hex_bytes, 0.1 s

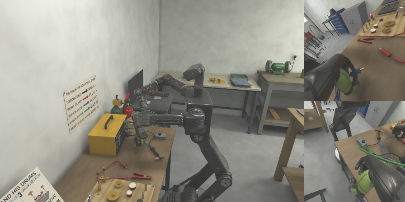R -24 832 1717, 23 91 35, 36 25 -90, 15, tips 17 26 107, 17 69 108, 6 43 74, -10 40 66, -21 39 60. L -92 878 1267, -16 98 -14, -63 1 78, 3, tips 18 -33 107, 18 -56 109, 6 -46 62, -10 -44 55, -22 -42 51. Base. Camera 947, 0 38 92, 100 -1 0

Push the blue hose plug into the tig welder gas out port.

800800800800800800D7080080080080080080080080080080080080080080080082D89681A7AB7E498DFFF8017ED7F4800800800800800800801803810800800800800800800
